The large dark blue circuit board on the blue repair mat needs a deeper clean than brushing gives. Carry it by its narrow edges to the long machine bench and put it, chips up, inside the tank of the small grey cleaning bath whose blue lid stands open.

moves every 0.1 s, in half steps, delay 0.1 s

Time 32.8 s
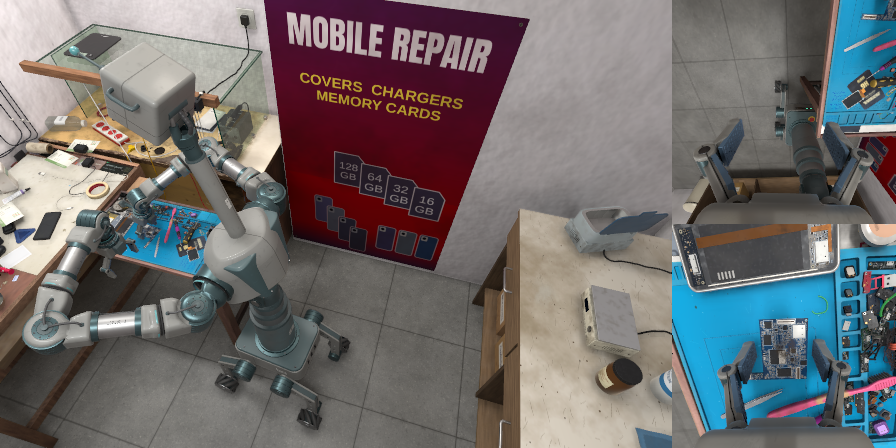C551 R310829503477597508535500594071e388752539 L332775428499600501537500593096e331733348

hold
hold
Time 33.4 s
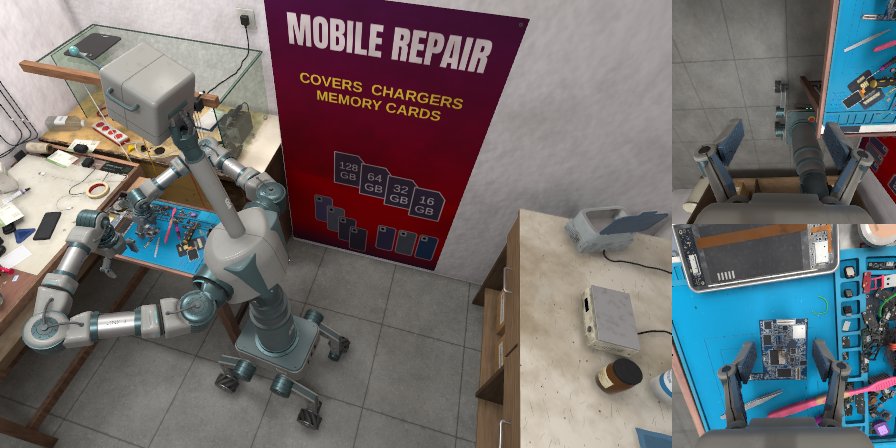C551 R310829503477597509535500594069e388752539 L332775428499600501537500593096e331733348

hold
R502500501
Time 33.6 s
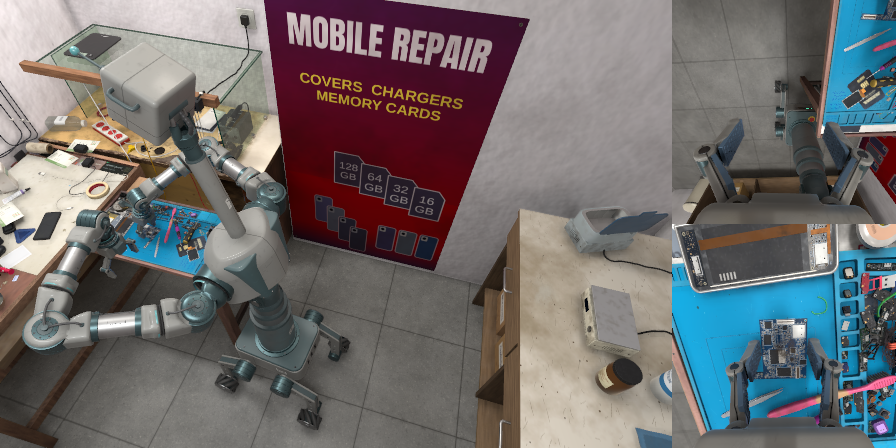C551 R310829503477597509535500594059e388752539 L332775427499600501537500593096e331733348

R502494501
R502478501
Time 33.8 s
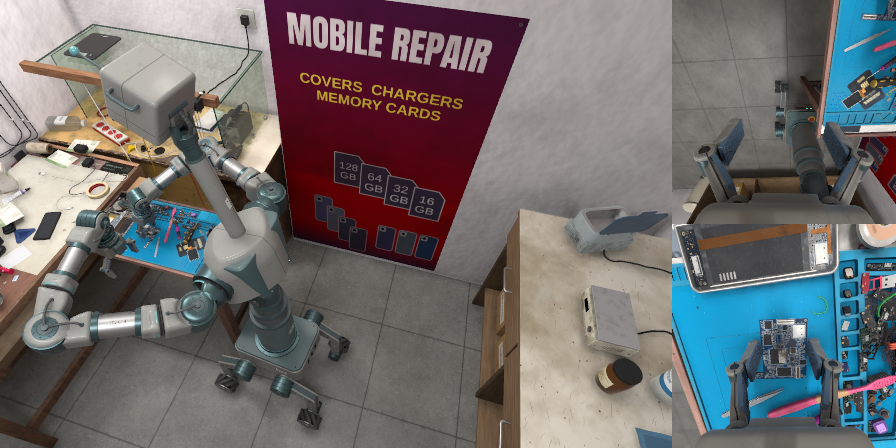C551 R310828503477597508535500594059e388752539 L332775428500600501537500593096e331733348

R503460499
R506444499500508500500
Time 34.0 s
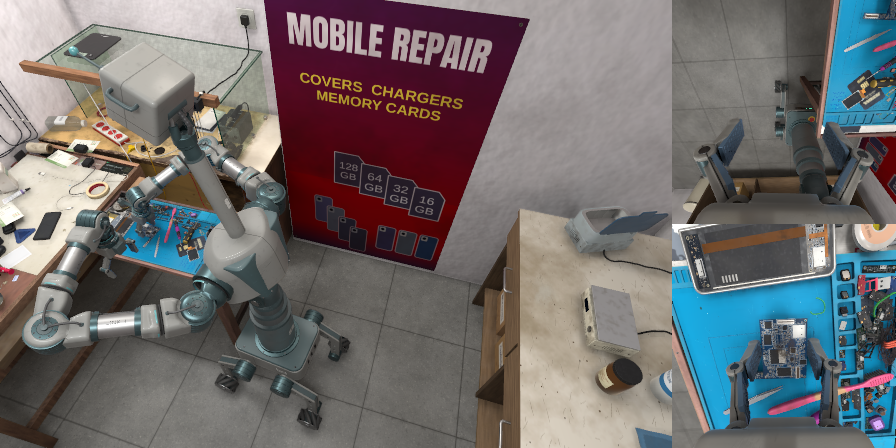C551 R310826503477597508535500594059e388751539 L332775428500600501537500593096e331733348

R507436500500516500500
R513434502500526500500
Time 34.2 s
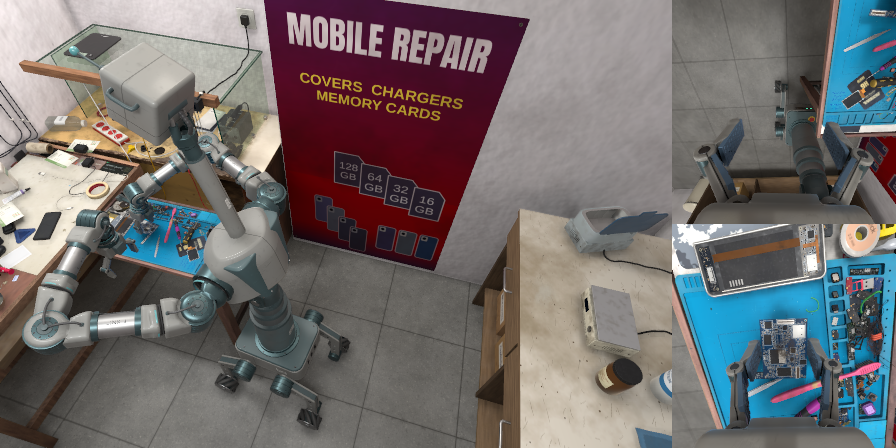C551 R310820503477597509539500592059e389748539 L332775428499600501537500593096e331733348

R519436503500532500500
R531440504498534499500
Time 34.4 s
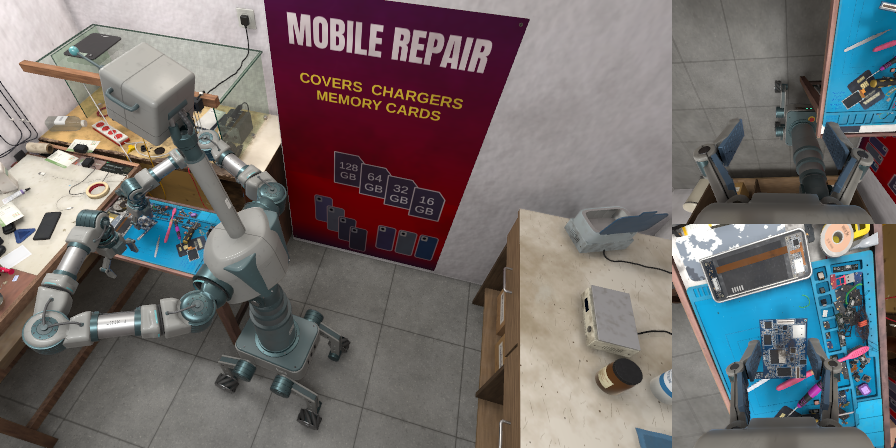C551 R312813503478597512548500588059e390744540 L332775428499600501537500593096e331733348

R540446505498536499500
R550454505500536500500
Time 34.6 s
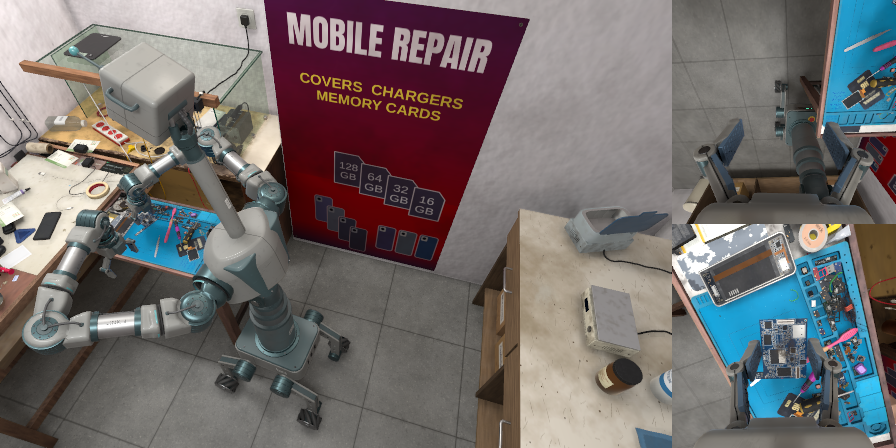C551 R315807504480597514560501580059e391741540 L332775428499600501537500593096e331733348

R559464506501536498500e523472513
R562474508501536498500e526478515
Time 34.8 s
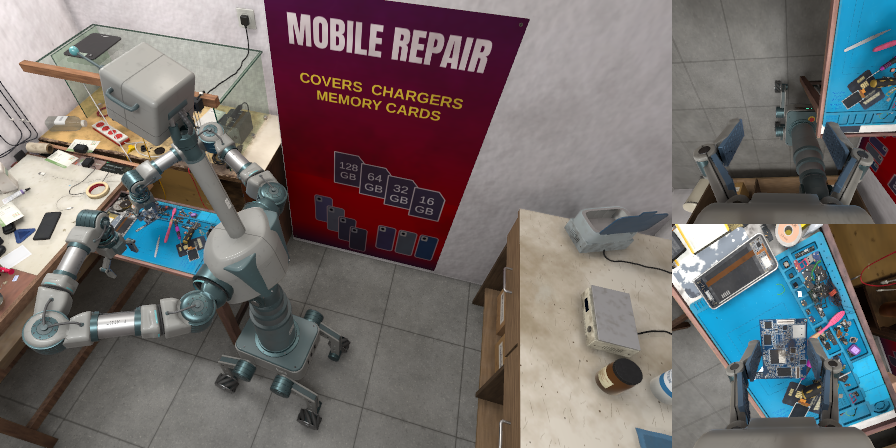C551 R321802504482597517570501571059e394737542 L332775428500600501537500593096e331733348

R564482509498534499500e528486519
R567486509498534499500e528490519
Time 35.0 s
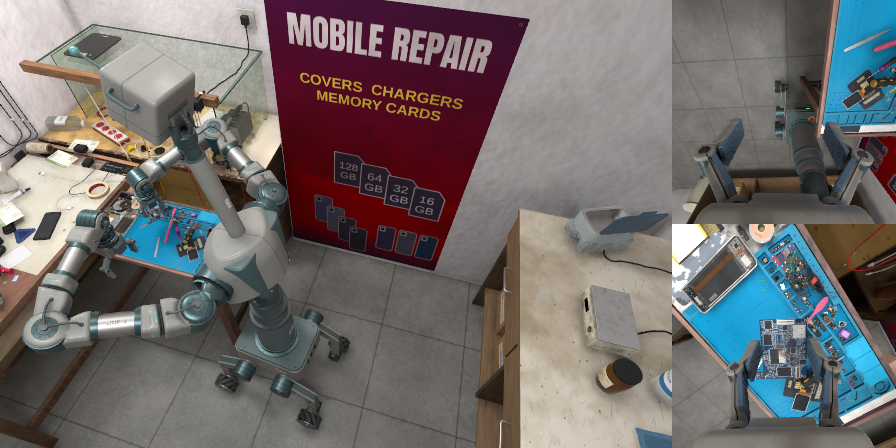C551 R328800505484597520579500561059e397734544 L332775428500600501537500593096e331733348

R569490508499536497500e529486517
R568492507499536497500e526490515
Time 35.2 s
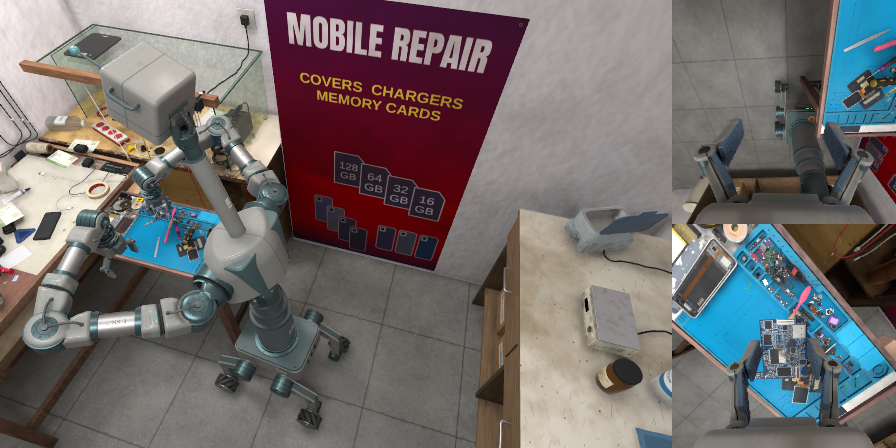C551 R335799506487597521586501551059e401733546 L332775428500600501537500593096e331733348

R565488507500536500500
R567488509500536500500
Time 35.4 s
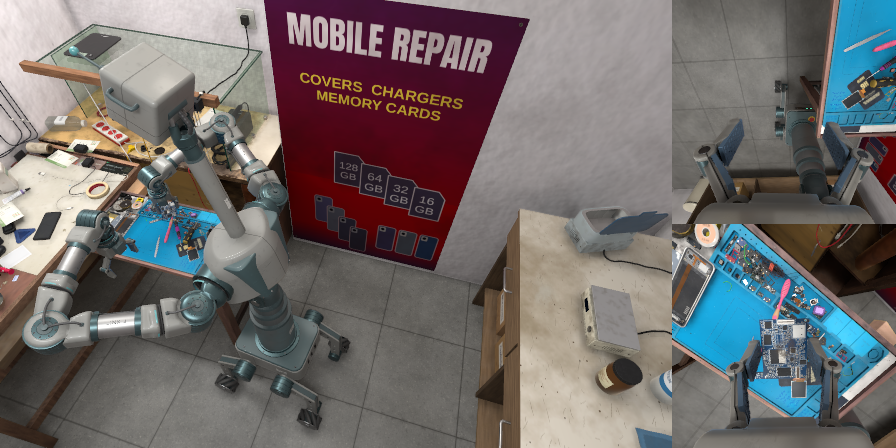C551 R342798507490597522592500538059e405731548 L332775428499600501537500593096e331733348

R569490508499536497500
R568492507499536497500
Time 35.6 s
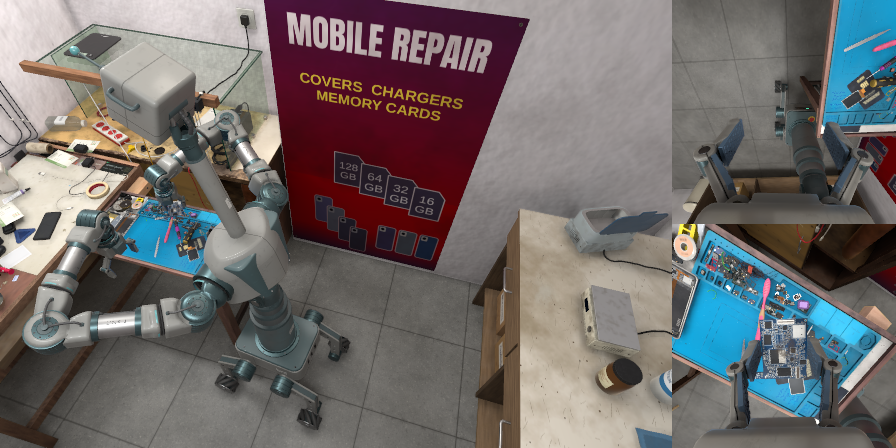C551 R349797509493597524597501525059e408730551 L332775428499600501537500593096e331733348

R567490509499536497500
R568490507498536499500
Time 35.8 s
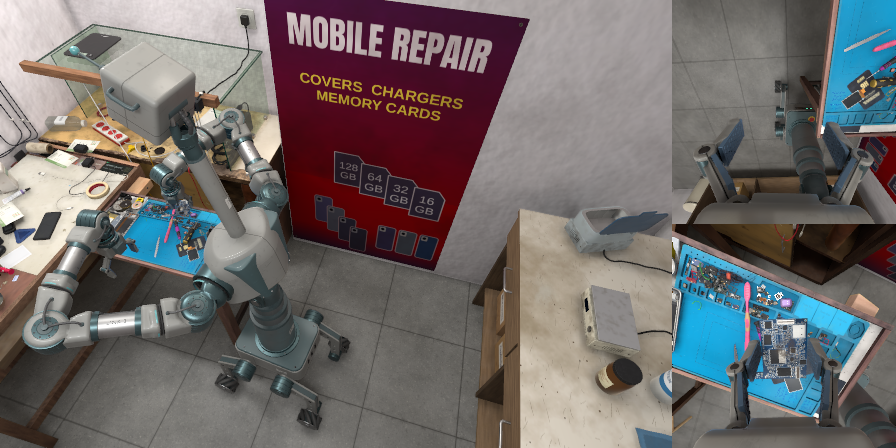C551 R356796510497597524599500512059e412730553 L332775428500600501537500593096e331733348

R568490507500536500500e536494515
R565490507501534498500
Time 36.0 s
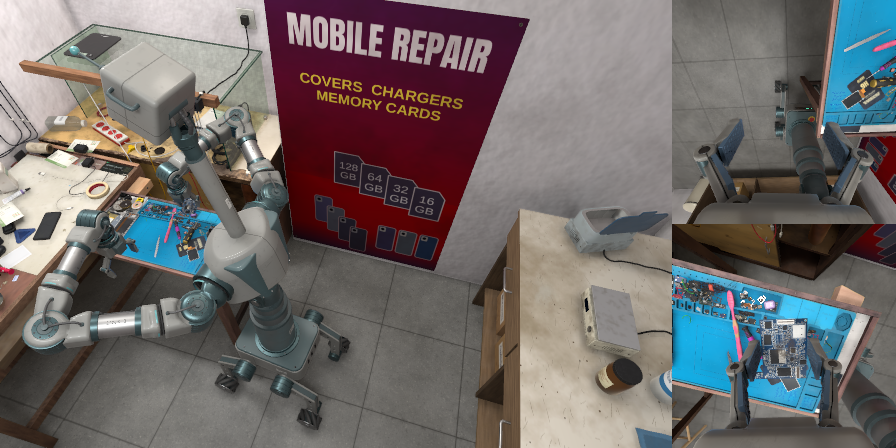C551 R364795511500597524600501498059e416730555 L332775428500600501537500593096e331733348

R559490506499534497500
R545492504498528499500
